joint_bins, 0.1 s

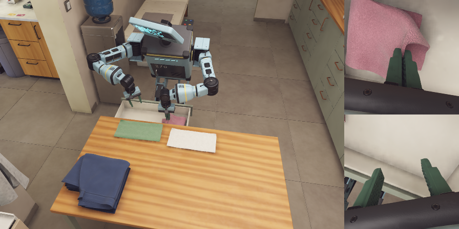R joints 124 50 -98 120 -85 75 -144, 430 -172 824, -8 18 -98, 53 -83 -19, 59. L joints 115 21 -96 99 -100 88 -101, 485 71 766, 1 9 -100, 0 -100 -9, 3. Torso joints 332. Base. Camera 1740 327 2033, -71 -13 -69, -17 98 0

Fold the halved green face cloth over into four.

128 128 128 128 128 128 128 136 131 133 128 133 131 127 128 0 128 128 128 128
